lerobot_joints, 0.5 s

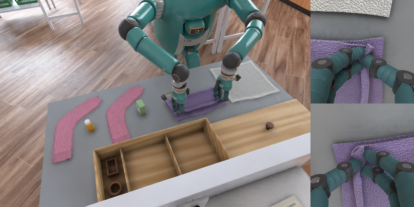R joints 109 65 -97 80 103 -71 -145, 588 -276 28, 0 0 -100, -100 -2 0, 0, tips 0 -10 144, 12 9 147, -12 3 146. L joints 110 19 -81 53 -88 82 58, 583 -50 25, 0 -2 -100, 100 2 0, 0, tips 0 9 145, 12 -4 147, -12 -5 147. Torso joints 411. Base. Camera 1133 -517 767, -64 15 -75, 29 96 -5
{"right_j1.pos": 109.4, "right_j2.pos": 64.5, "right_j3.pos": -97.1, "right_j4.pos": 79.7, "right_j5.pos": 102.7, "right_j6.pos": -70.8, "right_j7.pos": -145.4, "right_grip.pos": 0, "right_thumb_x.pos": 0.0, "right_thumb_y.pos": -9.9, "right_thumb_z.pos": 144.4, "right_index_x.pos": 11.5, "right_index_y.pos": 9.1, "right_index_z.pos": 147.1, "right_middle_x.pos": -11.5, "right_middle_y.pos": 3.0, "right_middle_z.pos": 146.0, "left_j1.pos": 110.2, "left_j2.pos": 19.5, "left_j3.pos": -80.6, "left_j4.pos": 53.1, "left_j5.pos": -88.0, "left_j6.pos": 82.1, "left_j7.pos": 57.7, "left_grip.pos": 0, "left_thumb_x.pos": 0.0, "left_thumb_y.pos": 8.8, "left_thumb_z.pos": 145.0, "left_index_x.pos": 11.5, "left_index_y.pos": -3.9, "left_index_z.pos": 146.5, "left_middle_x.pos": -11.5, "left_middle_y.pos": -4.7, "left_middle_z.pos": 146.9, "t1.pos": 410.7, "forward.pos": 0.0, "left.pos": 0.0, "turn_left.pos": 0.0}

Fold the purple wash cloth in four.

{"right_j1.pos": 109.4, "right_j2.pos": 64.5, "right_j3.pos": -97.1, "right_j4.pos": 79.7, "right_j5.pos": 102.7, "right_j6.pos": -70.8, "right_j7.pos": -145.4, "right_grip.pos": 28, "right_thumb_x.pos": 0.0, "right_thumb_y.pos": -26.7, "right_thumb_z.pos": 145.4, "right_index_x.pos": 11.5, "right_index_y.pos": 25.1, "right_index_z.pos": 146.3, "right_middle_x.pos": -11.5, "right_middle_y.pos": 25.4, "right_middle_z.pos": 146.3, "left_j1.pos": 110.1, "left_j2.pos": 19.5, "left_j3.pos": -80.6, "left_j4.pos": 53.2, "left_j5.pos": -88.0, "left_j6.pos": 82.0, "left_j7.pos": 57.8, "left_grip.pos": 28, "left_thumb_x.pos": 0.0, "left_thumb_y.pos": 27.0, "left_thumb_z.pos": 145.5, "left_index_x.pos": 11.5, "left_index_y.pos": -25.4, "left_index_z.pos": 145.8, "left_middle_x.pos": -11.5, "left_middle_y.pos": -26.1, "left_middle_z.pos": 146.3, "t1.pos": 410.6, "forward.pos": 0.1, "left.pos": -0.2, "turn_left.pos": 0.0}
